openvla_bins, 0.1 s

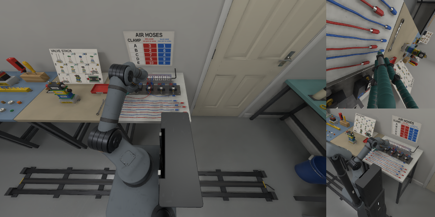R -356 -99 888, -70 43 57, -37 46 -81, 22. Base. Head -89 52. Camera 1542, 0 -62 -79

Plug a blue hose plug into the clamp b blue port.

116 131 132 128 127 127 43 128 128 128 128 128
